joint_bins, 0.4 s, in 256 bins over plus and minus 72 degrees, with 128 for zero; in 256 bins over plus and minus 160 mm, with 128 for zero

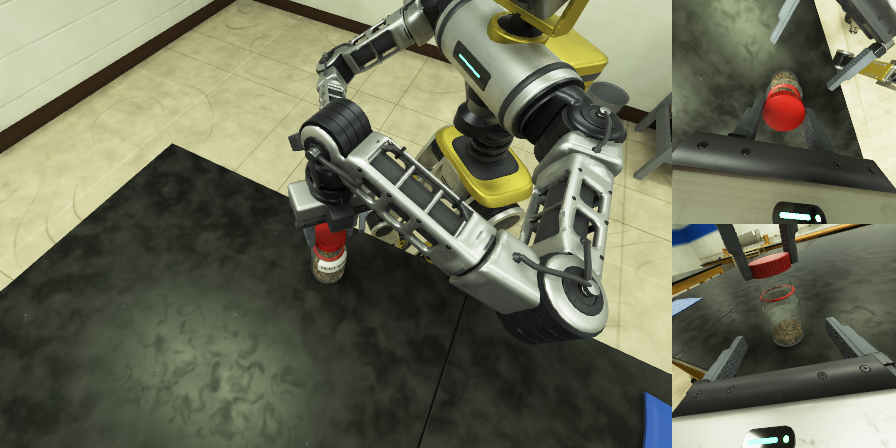R joints 49 22 -73 107 -143 22 17, 420 149 60, 34 92 -21, 94 -35 0, 110. L joints 91 47 -74 101 94 -106 147, 444 212 135, 0 0 -100, -100 -4 0, 53. Torso joints 411. Camera 535 470 593, -20 -50 -84, -95 30 5

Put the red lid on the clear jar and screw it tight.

128 125 128 125 128 128 127 255 127 129 128 129 127 129 128 100 128
